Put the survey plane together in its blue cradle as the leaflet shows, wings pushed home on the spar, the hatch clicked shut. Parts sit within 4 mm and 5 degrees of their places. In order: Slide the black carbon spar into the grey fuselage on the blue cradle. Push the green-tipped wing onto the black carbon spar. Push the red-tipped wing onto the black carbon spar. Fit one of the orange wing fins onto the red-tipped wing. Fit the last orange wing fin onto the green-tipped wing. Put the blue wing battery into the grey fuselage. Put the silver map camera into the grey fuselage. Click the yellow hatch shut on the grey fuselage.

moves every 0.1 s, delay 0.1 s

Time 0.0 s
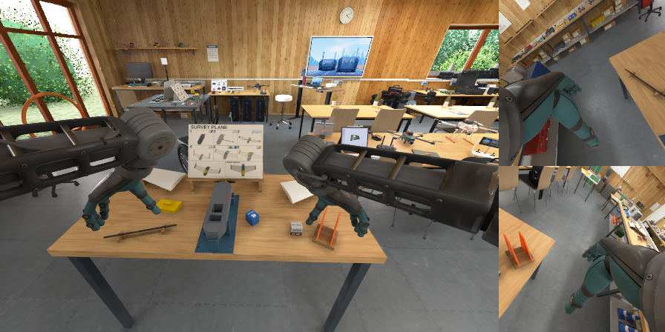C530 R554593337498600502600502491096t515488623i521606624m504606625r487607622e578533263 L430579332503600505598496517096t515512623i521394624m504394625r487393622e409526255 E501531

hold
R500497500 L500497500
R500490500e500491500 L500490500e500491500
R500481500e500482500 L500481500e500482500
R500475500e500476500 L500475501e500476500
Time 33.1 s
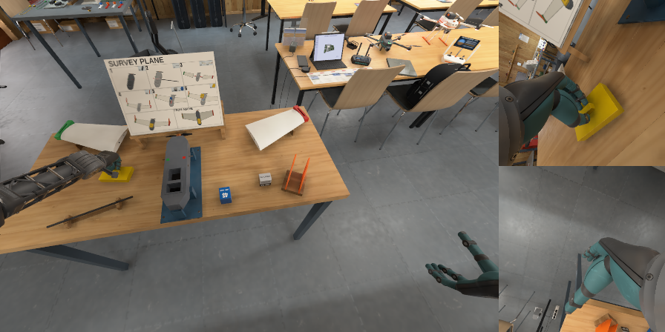C554 R633630276510550586494587451096t515488623i521606624m504606625r487607622e632541171 L352668362463593500501501400015t515471624i524439626m506442625r490459566e372576261 E508555

Li500506500m500506500
Li500506500m500503500
Li500506500m500500499
Lt501489498i499503499m499504498
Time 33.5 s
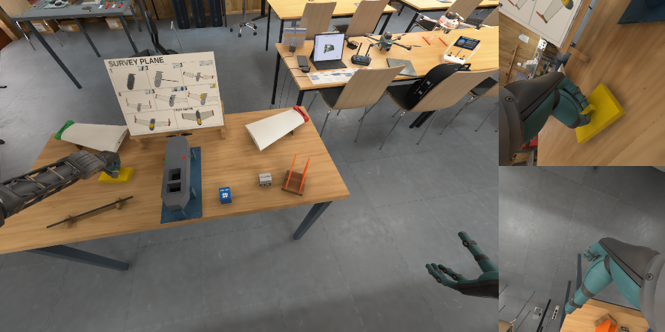C554 R633630276510550586494587451096t515488623i521606624m504606625r487607622e632541171 L352668362463593500501501400012t515473625i524446626m507446626r490459566e372576261 E508555

Lt502480495i498506497m499508496r500500497
Lt502474491i498508495m499511494
Li498509495r500500497
Lt502475491i498511495m499512494r500500497
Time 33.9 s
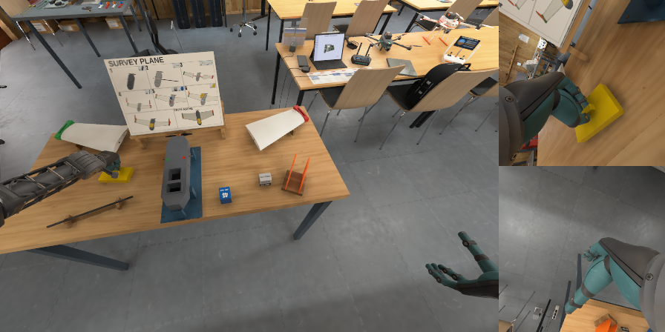C554 R633630276510550586494587451096t515488623i521606624m504606625r487607622e632541171 L352669362463593500501500400008t515470624i524446625m506447625r490459563e372576261 E508555

Lt502476492
Lr500499497
hold
L500500500r500499497
L500494500
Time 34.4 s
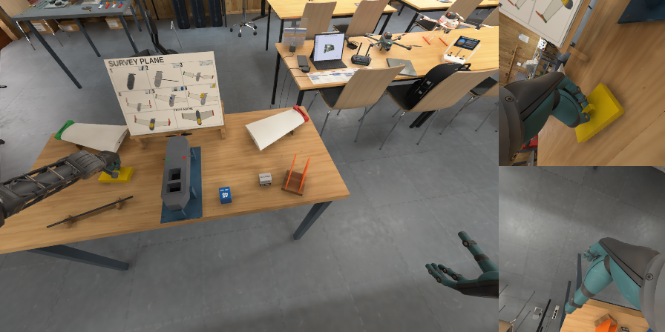C554 R633630276510550586494587451096t515488623i521606624m504606625r487607622e632541171 L352669362463593500501500400008t515470624i524447625m506447625r490458559e372576261 E508555

L501485500
L503476497500504500500t501483495i498508497m499509496r500499498
L505472494500510500500m499510496
L508474490500515500500r500499499
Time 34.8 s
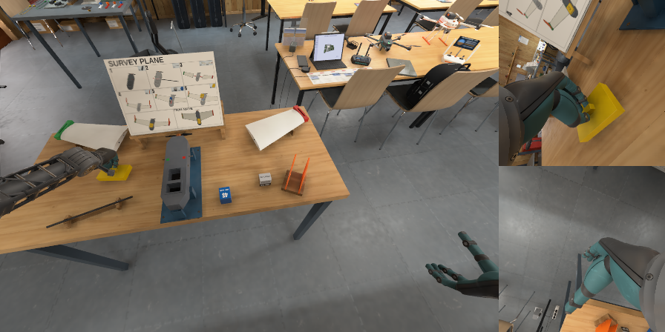C554 R633630276510550586494587451096t515488623i521606624m504606625r487607622e632541171 L352662362462593501497500400008t515470624i525446625m506447626r490458556e370574258 E508555

L511478488500519500500i497509497m500508496
L512480487500520499500
L511481486500521499500t502482494i497511496m500509495
L511481486500521500500t502480493i497512495m499511494
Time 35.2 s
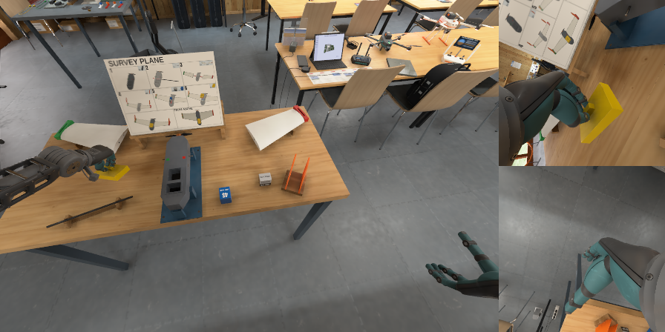C554 R633630276510550586494587451096t515488623i521606624m504606625r487607622e632541171 L357653357464593511472501404007t515469624i524445626m506448626r490457556e364571248 E508555

L512482486500521500500t502477492i497513494m499512493
L513484486500520500500m498512493
L512487485500520500500t502480493i497511495m497511493
L513489484500521500500t503482494i497509496m497511494
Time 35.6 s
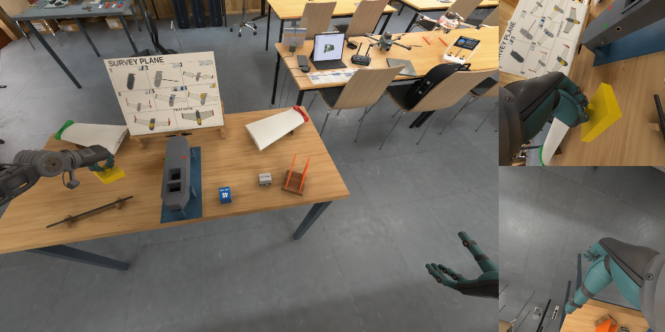C554 R633630276510550586494587451096t515488623i521606624m504606625r487607622e632541171 L362646352469593521446501416007t514469624i525447625m507448626r490457556e360570239 E508555

L514491483499521500500t503484495i497508497m500509495
L515493482499521500500
L515494482500521500500t502482495i497510496m499511494
L516497480500521500500t502484495m499510494
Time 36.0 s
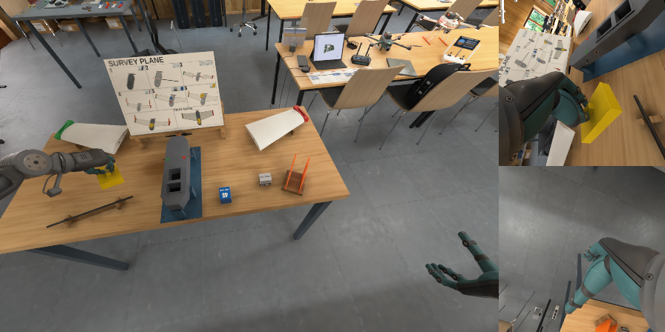C554 R633630276510550586494587451096t515488623i521606624m504606625r487607622e632541171 L368642345476593528424500435007t515469624i524445626m506448626r490457556e358571233 E508555

L518500479500520500500t502485496i497510496m499510495
L517502481500517500500
L515503483500514500500
L511504487500510500500
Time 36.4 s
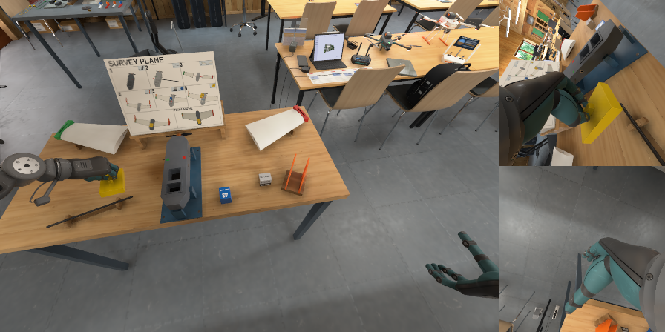C554 R633630276510550586494587451096t515488623i521606624m504606625r487607622e632541171 L375642338484593534410500456007t515469624i524446626m506448626r490457556e357571228 E508555

L510505488499508500500
L514512484499509500500
L520520478500512500500
L521528476500511499500
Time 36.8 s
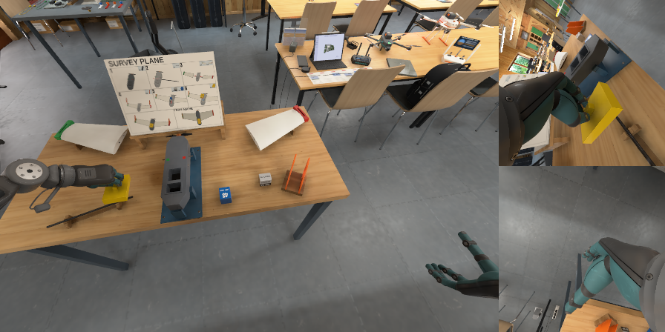C554 R633630276510550586494587451096t515488623i521606624m504606625r487607622e632541171 L381646332488593536405500469007t515469624i524446626m506448626r490457556e356571226 E508555

L519531479500508499500
L516534482500505500500
L515533483500504500500
L513528486500503500500
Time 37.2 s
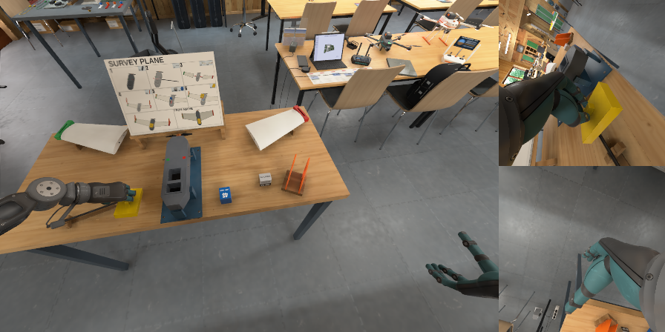C554 R633630276510550586494587451096t515488623i521606624m504606625r487607622e632541171 L388659324492593537402500479007t515469624i524446626m506448626r490457556e356572225 E508555

L510521490500502500500
L505511494
L502505497t500483495m500508495
hold
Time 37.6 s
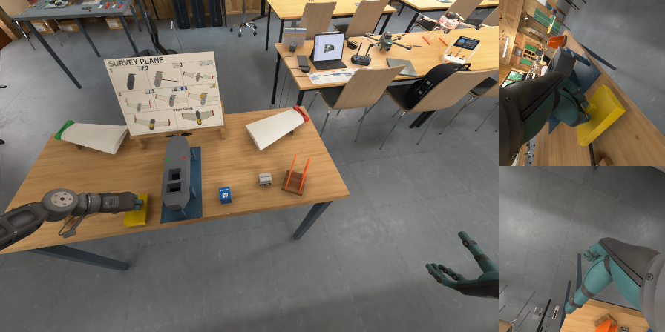C554 R633630276510550586494587451096t515488623i521606624m504606625r487607622e632541171 L392666320493593537402500482007t516470625i524446626m506449625r490457556e356573226 E508555

hold
hold
hold
L500502500
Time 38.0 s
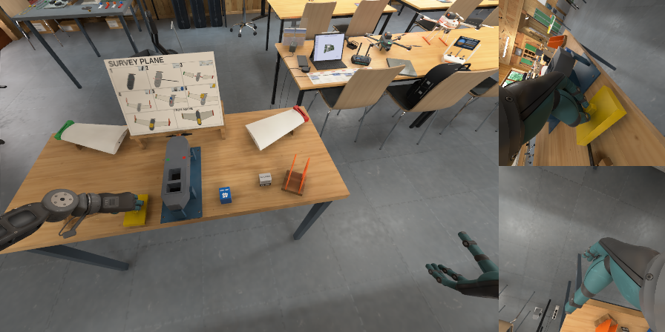C554 R633630276510550586494587451096t515488623i521606624m504606625r487607622e632541171 L392666320493593537402500482007t516470625i524446626m507449625r490457556e356573226 E508555

L500504500
L500506500t499482494
L501507500t499479493i498510496m499509496
L500500499t499475491i498511495m498510495
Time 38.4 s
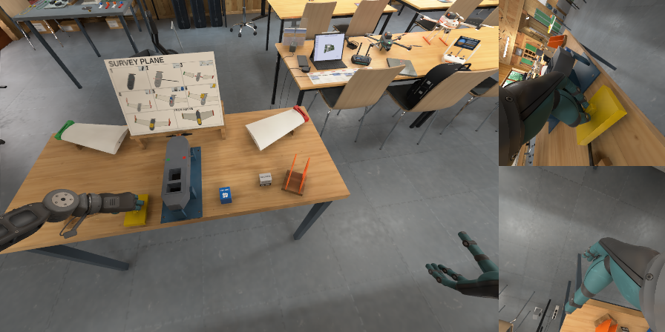C554 R632630276510550586494587451096t515488623i521606624m504606625r487607622e632541171 L392667320493592537402500482008t516471625i523447625m507449624r490457556e356573227 E508555

Li498510496m498509496
Lm499510495
Li497511495m500511494
hold
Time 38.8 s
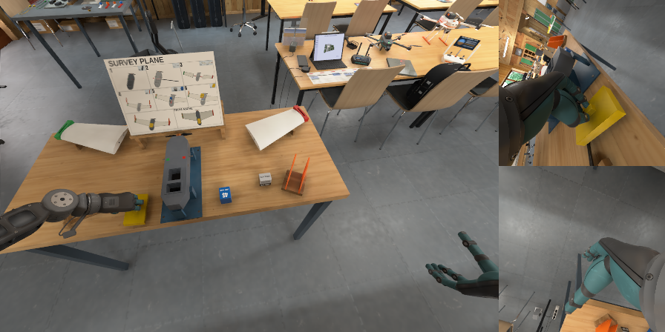C554 R632630276510550586494587451096t515488623i521606624m504606625r487607622e632541171 L392666320493593537402500482007t515469624i524446626m506449625r490457556e356573227 E508555

L501501500
Lt501482494i498509496m502509495
Lt501483495i498508497
Lt500483495i498509497
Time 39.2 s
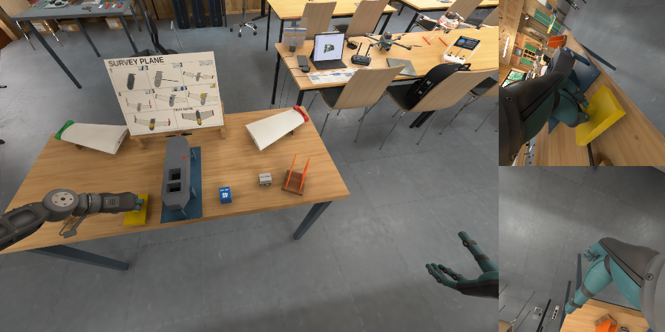C554 R633630276510550586494587451096t515488623i521606624m504606625r487607622e632541171 L392666320493593537402500482007t515470624i524446625m505449625r490457556e356573227 E508555

L500501499t499491498i499505499m499504498
Lt499500500i500500499m498501500
Lt499502499i500498499m497498500
Lt500503499i500496499m498495500
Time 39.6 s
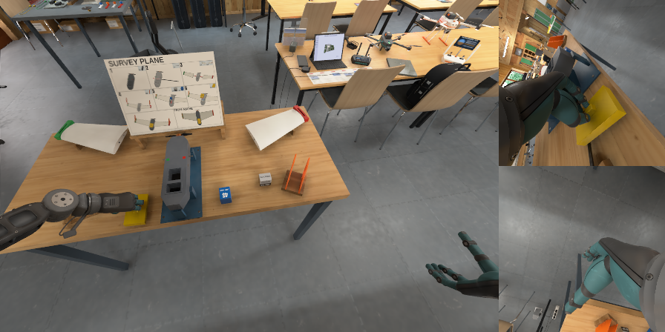C554 R633630276510550586494587451096t515488623i521606624m504606625r487607622e632541171 L392666320493593537402500482009t515472625i524445626m505449625r490457556e356573227 E508555

Lt500508499i500487500m499483500r500501502
Lt500507500i500487500m500484500r500502506
Lt500504500i500491500m502489500r500503507
Lt500500501r500502506
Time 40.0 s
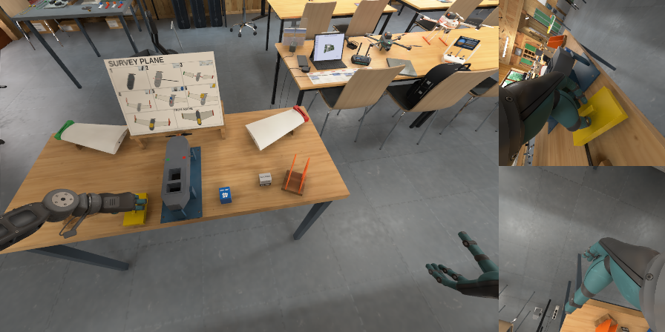C554 R633630276510550586494587451096t515488623i521606624m504606625r487607622e632541171 L392667320493593537402500482030t515478624i524433625m504433625r490459560e356573227 E508555

Lr500500504
Lt500499500r500500503
L500496498t500499500
L501488495
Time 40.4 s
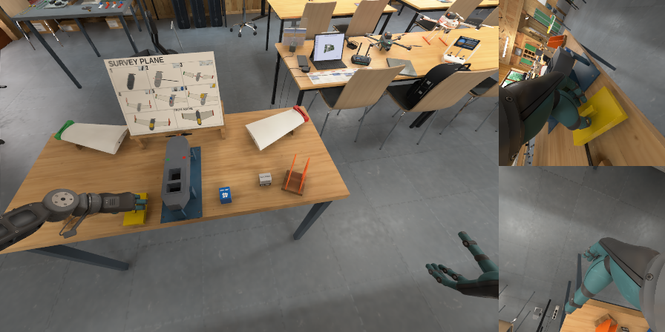C554 R633630276510550586494587451096t515488623i521606624m504606625r487607622e632541171 L392666320493593537402500482031t515478624i524431625m506432625r490460565e356573227 E508555

L501476492t500499500
L501464491t500497500
L501461492
L501468493
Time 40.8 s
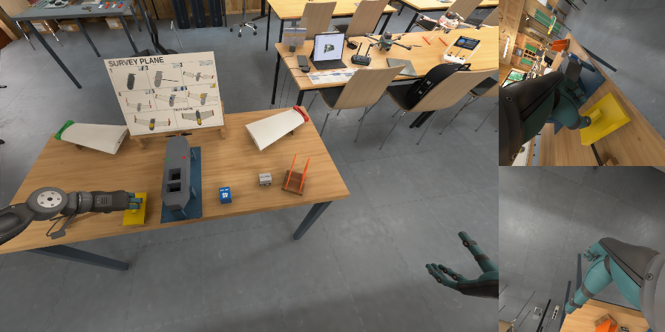C554 R633630276510550586494587451096t515488623i521606624m504606625r487607622e632541171 L392655317493593537402500482029t515476624i524431625m506432625r490460566e355572220 E508555

L501481496
hold
L500498500
hold
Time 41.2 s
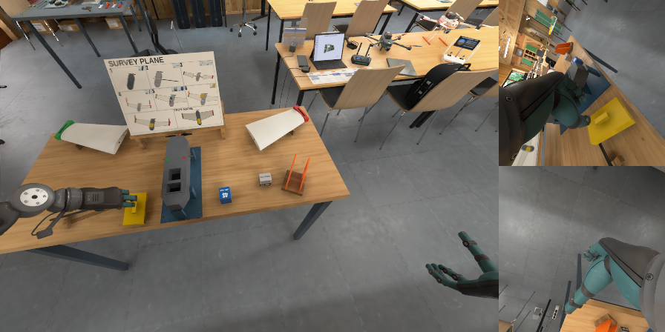C554 R633630276510550586494587451096t515488623i521606624m504606625r487607622e632541171 L393649315493593537402500482028t515474624i524431625m506432625r490460566e355571215 E508555

hold
L501505501498500502500
L501511503496500505500
L501518505494499509500
L500524506492498511500
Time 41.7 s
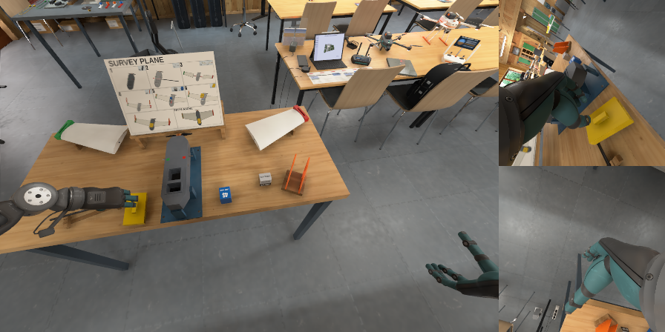C554 R633630276510550586494587451096t515488623i521606624m504606625r487607622e632541171 L393651316491593535402497482028t515474624i524431625m506432625r490460566e355571217 E508555

L499525506493498511500
L499522505494498508500
L498517504497499505500
L497514503
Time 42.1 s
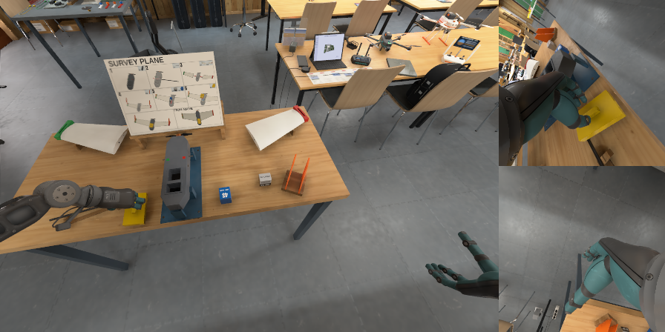C554 R633630276510550586494587451096t515488623i521606624m504606625r487607622e632541171 L392660318477594525404482480028t515474624i524431625m506432625r490460566e356572226 E508555

L497512503
L497509503
L499505502
hold
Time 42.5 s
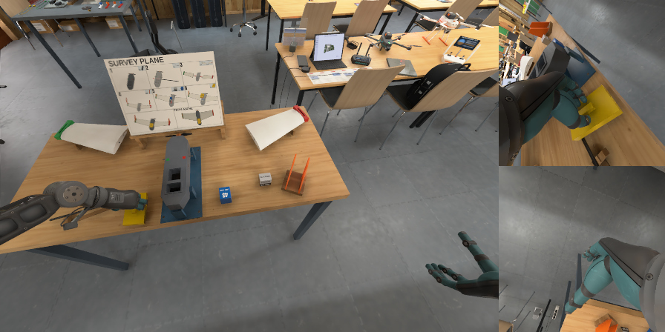C554 R633630276510550586494587451096t515488623i521606624m504606625r487607622e632541171 L391665319475594524404480480028t515474624i524431625m506432625r490460566e357573230 E508555

hold
hold
Lt500495500i500504501m501504501
hold
Lt500495500i500505500m500505500
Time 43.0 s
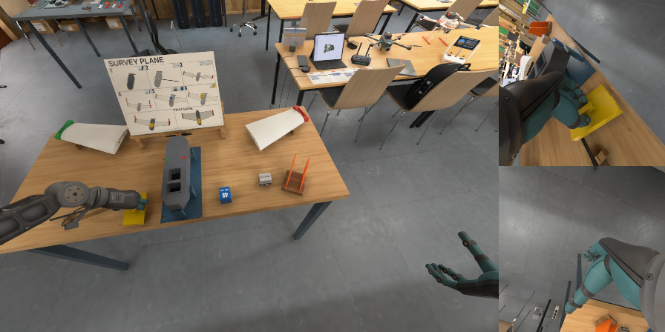C554 R633630276510550586494587451096t515488623i521606624m504606625r487607622e632541171 L391665319475594524404480480026t515473625i524432625m506432625r490460566e357573230 E508555

Lt500496500i500507500m500506500
Lt500496500i500507500m500506500
Lt500495500i500506500m500505500
Lt500497500i500507500m500506500
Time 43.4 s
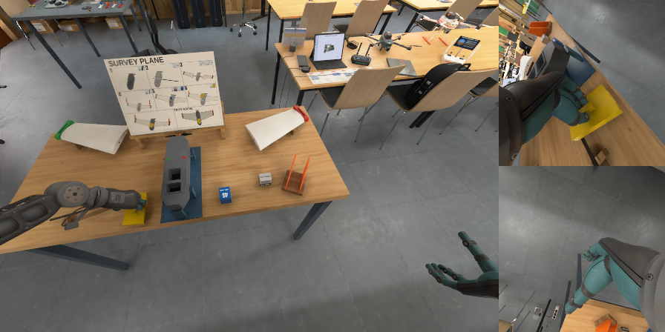C554 R633630276510550586494587451096t515488623i521606624m504606625r487607622e632541171 L391665319475594524404480480013t515468625i524440626m507440626r490460566e357573230 E508555

Lt500495499i499504499m500503499
Lt501486495i498507497m499506497r500499498
Lt503477491i497510495m499509494r500500497
Lt503476490i498511495m499510494
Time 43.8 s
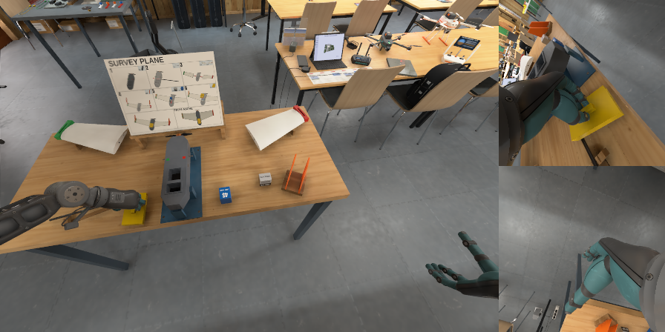C554 R633630276510550586494587451096t515488623i521606624m504606625r487607622e632541171 L391665319475594524404480480010t515467625i524443626m506442626r490460565e357573230 E508555

Lt503476491i498513495m499511495r500500497
Lt503477491r500500497
hold
Lr500499497
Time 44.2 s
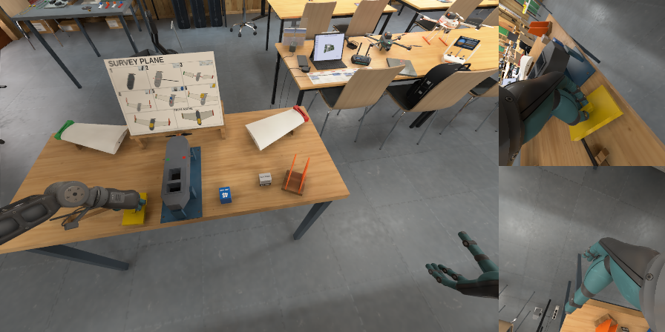C554 R633630276510550586494587451096t515488623i521606624m504606625r487607622e632541171 L391665319475594524404480480009t515466624i524442626m506442625r490460561e357573230 E508555

L500499500
L500495500
L500490500499500499500r500499498
L503489501498500496500
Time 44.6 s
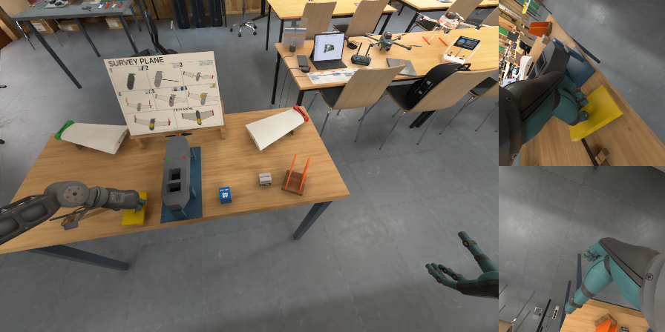C554 R633630276510550586494587451096t515488623i521606624m504606625r487607622e632541171 L391665319475594524404480480008t515466624i524442626m505442625r490459558e357573230 E508555

L507491503497500493500
L512495505495501489500r500499499
L515499506494501486500
L512505505495501488500
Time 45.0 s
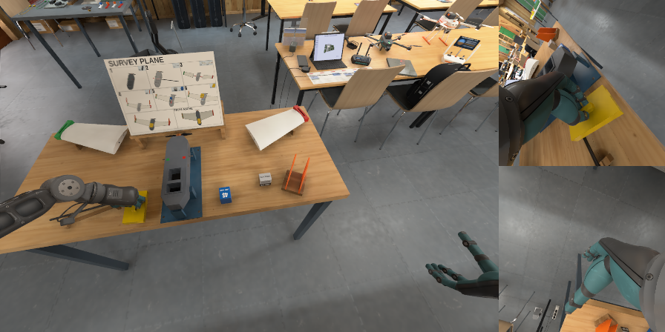C554 R633630276510550586494587451096t515488623i521606624m504606625r487607622e632541171 L394661320484597520402488481008t515466624i524442626m505442625r490458557e357573231 E508555

L508510503497500492500
L503513501499500496500
L501512500
L500508500
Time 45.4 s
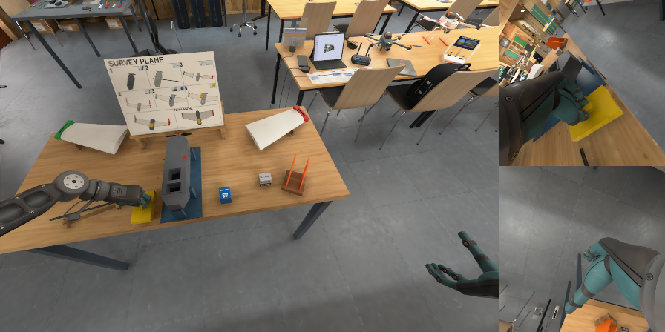C554 R633630276510550586494587451096t515488623i521606624m504606625r487607622e632541171 L398665321497599516402500482008t515466624i524442626m505442625r490457556e359575236 E508555

hold
hold
hold
L500501500
L500503500
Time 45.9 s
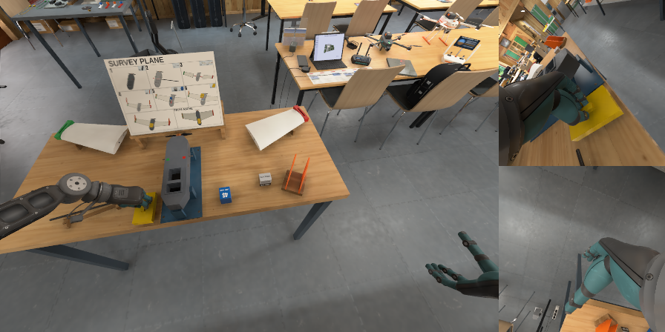C554 R633630276510550586494587451096t515488623i521606624m504606625r487607622e632541171 L398667321497599516402500482008t515466624i524442626m505442625r490457556e359575237 E508555

L500505500
L500506499
L500506500
L500505500
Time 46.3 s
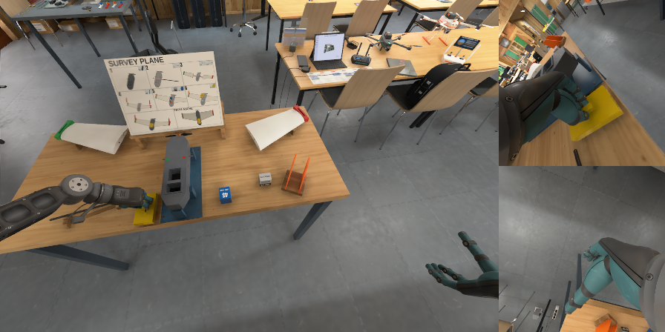C554 R633630276510550586494587451096t515488623i521606624m504606625r487607622e632541171 L398669321497599516402500482008t515466624i524442626m505442625r490457556e359576237 E508555

L500500500
hold
hold
hold
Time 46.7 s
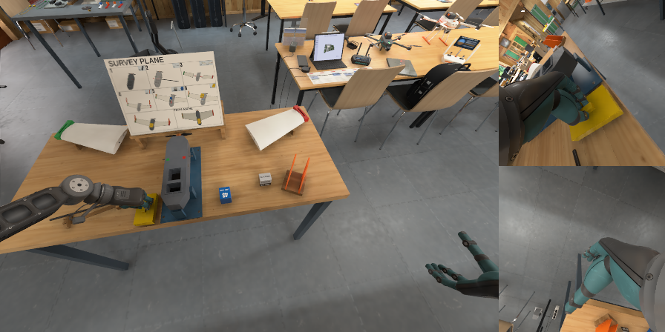C554 R633630276510550586494587451096t515488623i521606624m504606625r487607622e632541171 L398669321497599516402500482008t515466624i524443626m505442625r490457556e359576237 E508555

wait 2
Lt502478492
Lt501489497i499506498m500505498
Lt500501500i500499500m500499500
Lt500502500i500497500m500498500
Lt500504500i500495500m500496500
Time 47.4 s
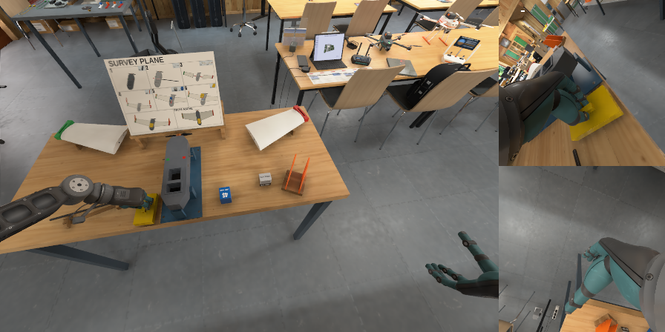C554 R633630276510550586494587451096t515488623i521606624m504606625r487607622e632541171 L398669321497599516402500482011t515468625i524442626m506441626r490457556e359576237 E508555

Lt500508500i500490500m500491500r500501503
Lt501507500i500492500r500502506
Lt501503500i500496500m500495500r500503507
Lm501499500r500501505
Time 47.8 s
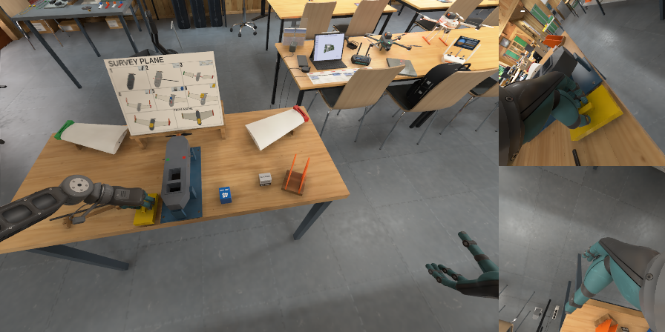C554 R633630276510550586494587451096t515488623i521606624m504606625r487607622e632541171 L398669321497599516402500482027t515475625i524432626m506432626r490459561e359576237 E508555

Lt500499500r500500504
hold
hold
Li499500500
L500497500
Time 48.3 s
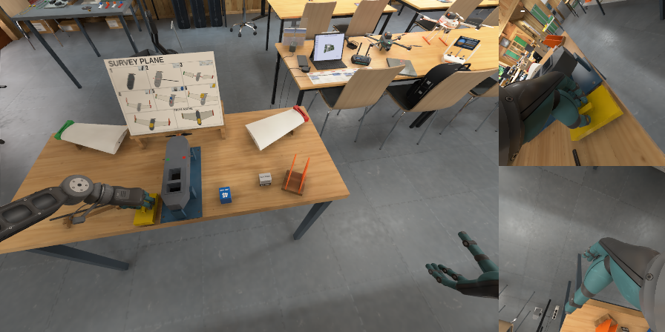C554 R633630276510550586494587451096t515488623i521606624m504606625r487607622e632541171 L398669321497599516402500482027t515474625i524433626m507432626r490459566e359576237 E508555

L500492499
L499483498
L498475496
L495469495
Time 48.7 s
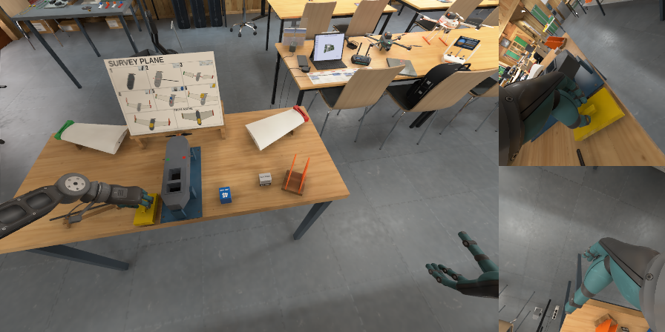C554 R633630276510550586494587451096t515488623i521606624m504606625r487607622e632541171 L398664321497599516402500482027t515474625i523433626m507432626r490459566e359575236 E508555

L492466495
L492471497
L494480498
L498489499
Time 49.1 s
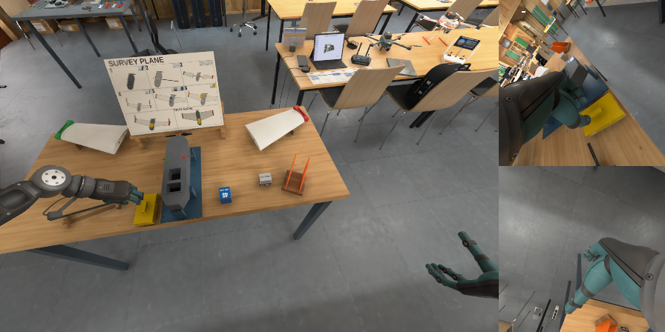C554 R632630276510550586494587451096t515488623i521606624m504606625r487607622e632541171 L395652319497599516402500482027t515474625i523433626m507432626r490459566e357572229 E508555

hold
hold
hold
L498501497500497499500t500498500i500502500m500502500
L496501494500493499500t500493499i500504499m500504499r500500499
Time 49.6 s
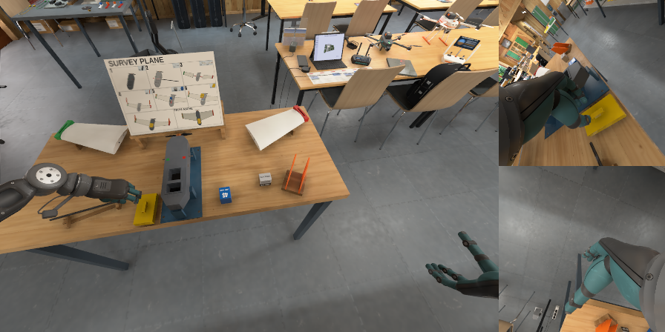C554 R633630276510550586494587451096t515488623i521606624m504606625r487607622e632541171 L394650319497599516402500482027t515474625i523433626m507432626r490459566e356572228 E508555

L494501489500488498500t500499500i500501500m500501500r500501500
L493501486501484497500t499500500i501500500m500501500
L491501484501481497500t500502500i500499500r500500501
L490501484502480497500
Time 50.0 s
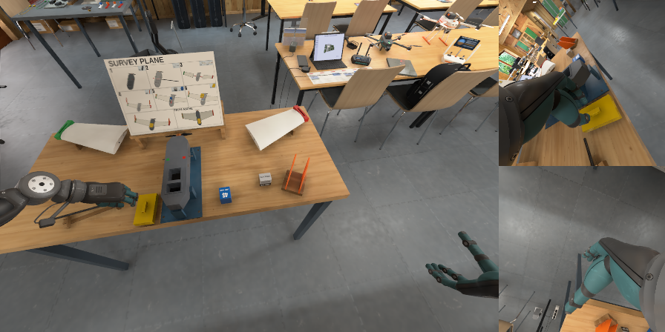C554 R633630276510550586494587451096t515488623i521606624m504606625r487607622e632541171 L392651315497599516405502468022t515471624i524435625m507435625r490460566e355570221 E508555

L490501486502480497500
L490501489501480497500
L490500492501481497500e499497477
L490499494501482497500
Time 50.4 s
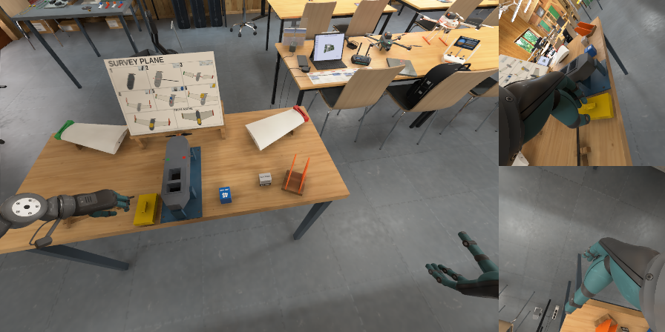C554 R633630276510550586494587451096t515488623i521606624m504606625r487607622e632541171 L388651309496598517418507443022t515472624i523434625m507435625r490460566e354568210 E508555

L492499496501486497500
L494501498501491498500
L495500500501492499500
L494500499500490499500
